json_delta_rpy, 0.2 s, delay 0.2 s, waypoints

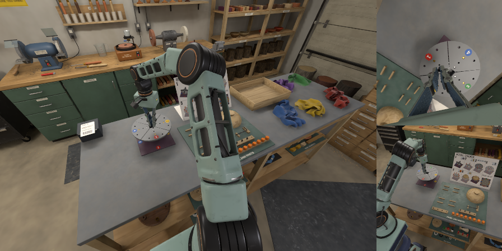R 622 15 175, 0 0 -100, 60 80 0, 8. Base. Camera -5 99 717, 66 -31 -68, -43 -90 0

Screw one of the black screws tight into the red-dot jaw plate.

{"arm": {"position": {"x": 0.3, "y": 0.5, "z": -13.2}, "rotation": {"roll": 0.0, "pitch": 0.0, "yaw": -0.1}, "grip": 0.00}, "base": {"forward": -0.2, "left": -0.1, "turn_left": 0.0}}
